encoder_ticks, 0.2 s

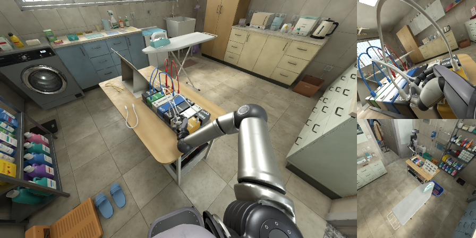R joints 101 39 37 112 -9 84 38, 582 -156 869, 91 39 -16, 40 -91 4, 3, tips 15 26 91, 16 46 93, 6 37 53, -8 36 47. Torso joints 703. Base. Head -18 48. Camera 126 -26 1374, 64 -21 -74, -31 -95 0
3192,2490,2469,3320,1948,3004,2479,3,15,26,91,16,46,93,6,37,53,-8,36,47,703,0,0,2048,1843,2593

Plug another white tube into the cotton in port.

3182,2485,2469,3310,1944,3004,2486,1,16,44,82,20,28,78,6,37,53,-8,37,46,703,0,0,2048,1842,2593
